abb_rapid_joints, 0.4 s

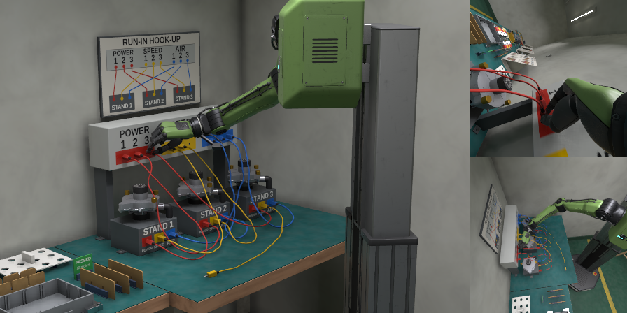R joints -19 63 63 39 22, 452 -576 268, 73 -24 -64, 62 62 48, 0, tips 18 37 123, 16 58 125, 7 45 63, -10 43 56. Torso joints 867. Base. Camera 330 1687 733, -6 -98 -21, -100 6 -1
MoveAbsJ [-18.7,62.6,63.0,38.9,21.7], vmax, fine, tool0;
g_MoveTo 0.0;
Set_thumb [18.3,37.2,123.2];
Set_index [16.3,58.1,124.7];
Set_middle [6.7,44.5,62.6];
Set_ring [-9.8,43.2,55.6];
Set_torso [867.4];
Set_base [0.0,0.0,0.0];

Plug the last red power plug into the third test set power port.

MoveAbsJ [-16.0,60.7,59.8,40.3,20.8], vmax, fine, tool0;
Set_thumb [20.8,74.8,101.7];
Set_index [23.9,21.5,102.6];
Set_middle [6.6,44.5,62.5];
Set_ring [-9.8,43.3,55.6];
Set_base [0.2,0.0,0.0];
